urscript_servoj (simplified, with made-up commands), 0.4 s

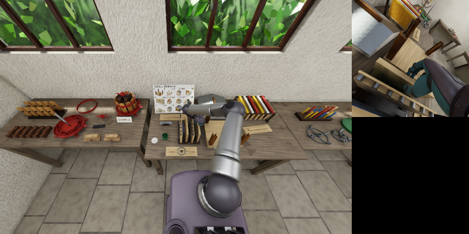R joints 21 84 49 75 84 -81 -35, 603 -42 914, 0 0 -100, 0 -100 0, 26, tips 15 26 124, 24 67 125, 6 67 125, -10 41 66, -22 39 59. Torso joints 881. Base. Head 0 52. Camera 19 153 1759, 61 0 -79, 0 -100 0
servoj([0.3700, 1.4662, 0.8563, 1.3012, 1.4685, -1.4192, -0.6162])
rq_move(187)
set_thumb([0.015, 0.026, 0.124])
set_index([0.024, 0.067, 0.125])
set_middle([0.006, 0.067, 0.125])
set_ring([-0.010, 0.041, 0.066])
set_little([-0.022, 0.039, 0.059])
set_torso([0.881])
set_base([0.000, 0.000, 0.0000])
set_head([-0.0003, 0.9078])

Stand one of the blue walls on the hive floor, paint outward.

servoj([0.3701, 1.4679, 0.8557, 1.3009, 1.4669, -1.4175, -0.6148])
rq_move(212)
set_thumb([0.015, 0.031, 0.124])
set_index([0.024, 0.063, 0.125])
set_middle([0.006, 0.062, 0.125])
set_little([-0.021, 0.039, 0.059])
